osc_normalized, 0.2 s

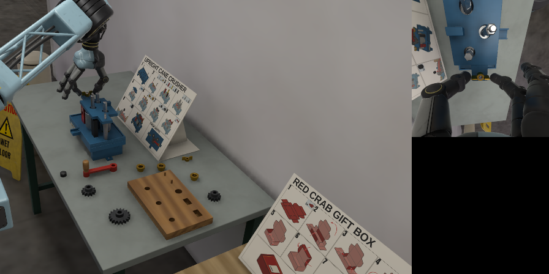R 609 646 193, -9 1 -100, -99 7 9, 42, tips 0 -33 175, 30 95 176, 0 32 177, -30 99 175. Base. Camera 86 -879 973, 51 69 -52, 83 -54 10

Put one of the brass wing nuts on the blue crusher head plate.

[-0.013, 0.051, 0.013, -0.005, -0.069, -0.001, 0.38, 0.000, 0.000, 0.000, 0.000, 0.000, 0.000, 0.000, 0.000, 0.000, 0.000, 0.000, 0.000, 0.000, 0.000, 0.000]
